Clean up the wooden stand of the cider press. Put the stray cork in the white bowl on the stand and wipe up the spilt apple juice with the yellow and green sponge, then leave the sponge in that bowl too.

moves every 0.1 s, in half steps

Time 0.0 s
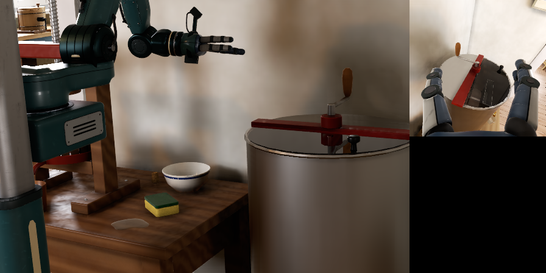C514 R513551652595508471474473407106t500437622i510562623m490562623e449494646

R501500497t500501500i500499500m500499500
R500504494505506502500t500509500i500491500m500491500
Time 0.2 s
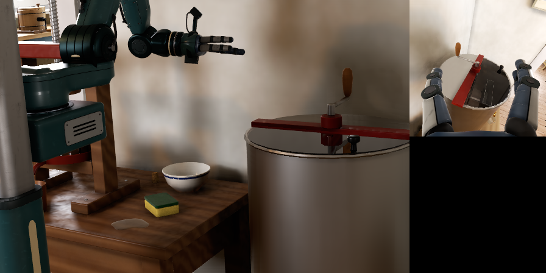C514 R514551652595509470473473407106t500437622i510561623m490561623e449494646

R498510490514514503500t500512500i500488500m500488500
R495520487523522504500t500511499i500489499m500489499
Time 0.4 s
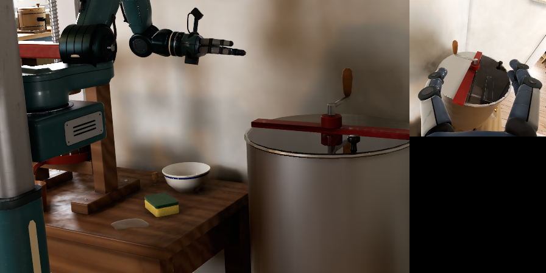C514 R513553651593512465468479408091t500446623i510552624m490552624e449494647

R492528484531530508500t500508499i500490499m500490499
R490534485538534510500t500506500i500489500m500489500
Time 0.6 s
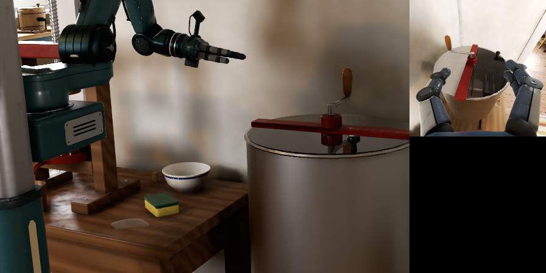C514 R512557649587520456457489410081t500451622i510546623m490546623e450495648

R486538486540538509500t500506500i500488500m500488500
R483540494540538509500t500506500i500488500m500488500
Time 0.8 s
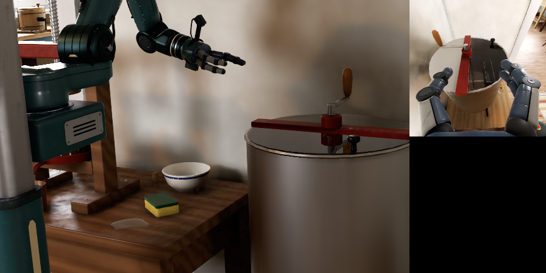C514 R510561648579530447444501417070t500454622i510539623m490539623e450496649

R479542501540538511500t500507500i500488500m500488500
R477542506542538510500t500508500i500488500m500488500
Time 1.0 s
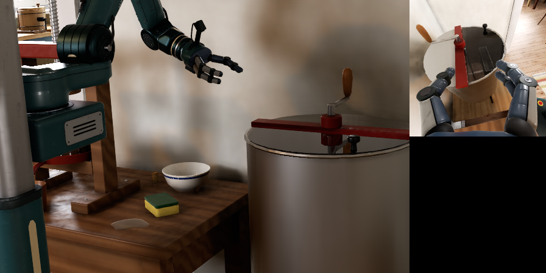C514 R508566648570542442433510427060t500458622i510532623m490532623e451497650

R475544513542536510500t500509500i500494500m500494500
R472544521542536510500t500509500i500495500m500495500
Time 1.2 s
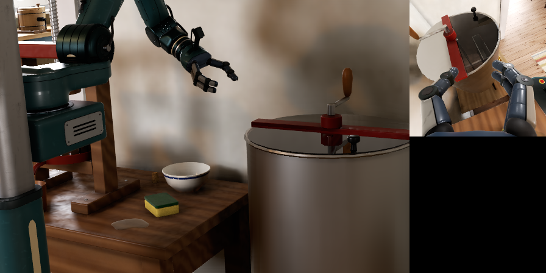C514 R504572650560554441423519439050t500464622i510528623m490528623e452498651

R469544526540538511500t500509500i500496500m500496500
R468542533540538511500t500501500i500499500m500499500
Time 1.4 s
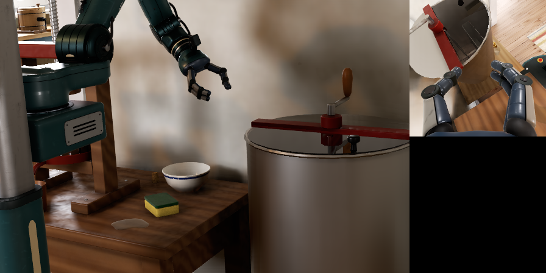C514 R501577654549565442414524455043t500469622i510526623m490526623e452499652

R466540540540536511500t500508499i500492499m500492499
R465538545540538511500t500504500i500498500m500498500
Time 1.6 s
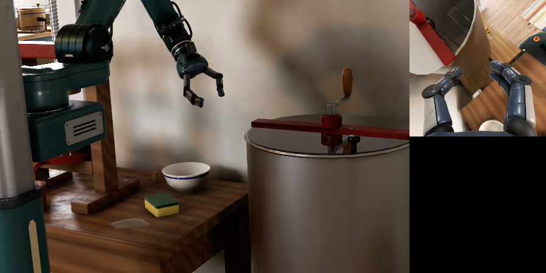C514 R496582659538575446408526471038t500471622i510523623m490523623e453500653

R465538549540540511500t500505500
R463536554538538511500t500506499i500497499m500497499
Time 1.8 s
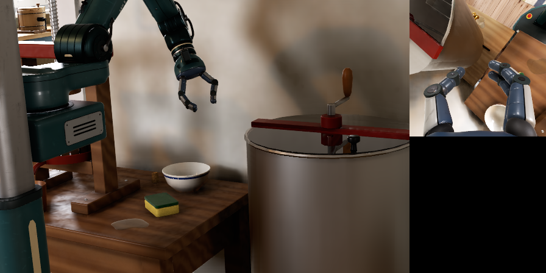C514 R492586665527584453404525490035t500474622i510523623m490523623e454501654

R462532559538538511500t500502500i500501500m500501500
R461528561537540514500
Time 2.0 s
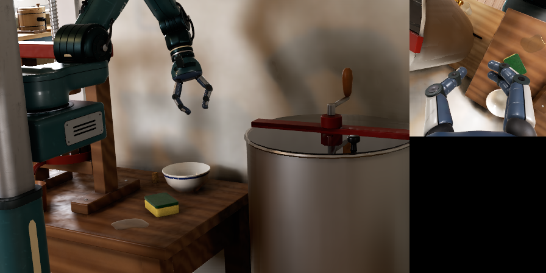C514 R487590672517591462403521507032t500476622i510522623m490522623e454502655

R460526564535542515500
R461524568535542515500
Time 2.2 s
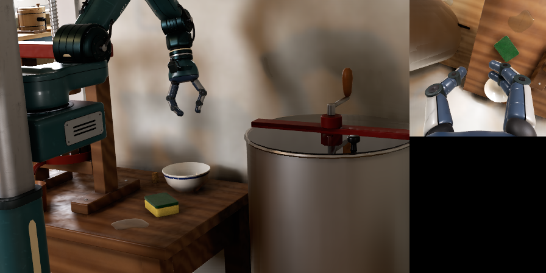C514 R483593680506596472404514525034t500475622i510523623m490523623e454503656

R462522570533542515500
R462518570532544518500
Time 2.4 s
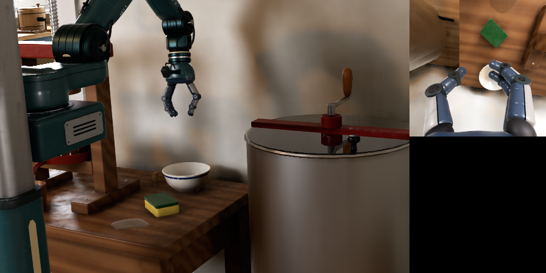C514 R478595689497599484409504542034t500475622i510524623m490524623e455505658

R462516570530546519500
R461514568528546519500
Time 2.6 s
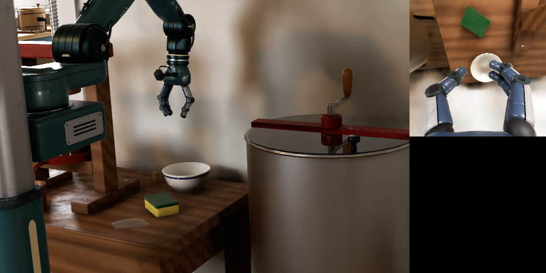C514 R473597697488599496418492557034t500475622i510524623m490524623e455507659

R463514567527546520500
R464512564523546521500
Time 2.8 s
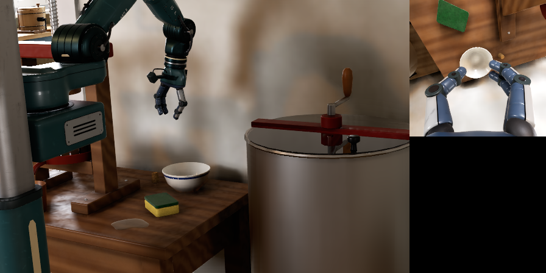C514 R469599705481598508431481570034t500475622i510524623m490524623e455509660

R467512561521548522500
R468512557517548523500
